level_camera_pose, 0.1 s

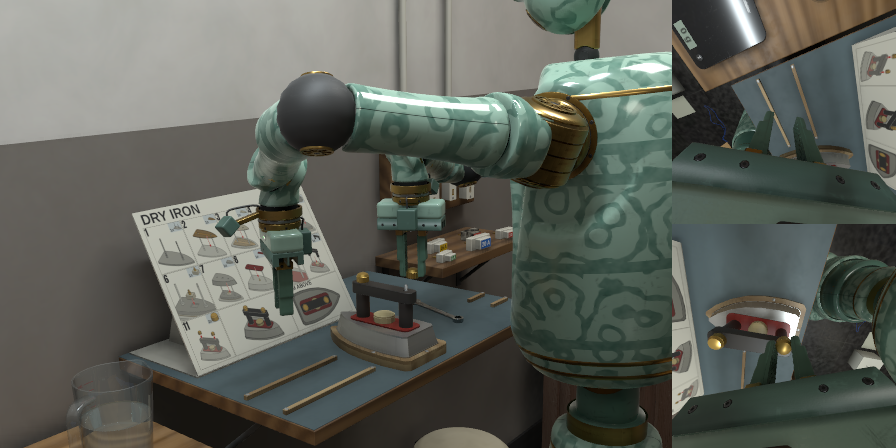R 124 372 1370, 2 100 -1, 96 -2 -29, 20. L -90 374 1196, 1 100 0, -25 0 97, 29. Base. Camera 525, -1 21 98, 100 3 0
R531593592502600499596498471020 L477594549501600500475500597029 B500500500

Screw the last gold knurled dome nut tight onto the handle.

R530592592501600499597499475016 L478593549
